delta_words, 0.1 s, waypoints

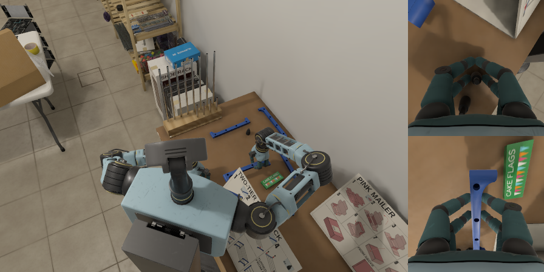R 254 1203 717, -1 100 0, 39 0 -92, 12, tips 19 -14 130, 19 14 131, -19 14 131, -19 -14 131. L -10 1242 626, 39 88 -26, -56 0 -83, 0, tips 19 5 131, 19 -9 131, -19 -17 131, -19 19 131. Base. Camera 1273, -1 81 59, 100 1 0

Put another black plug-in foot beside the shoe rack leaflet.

R left 1 tipaway 0 close 11t500518492i500470482m500470482r500530483 L up 1 ccw 1t500499500i500505500m500501500r500500500 B500500501
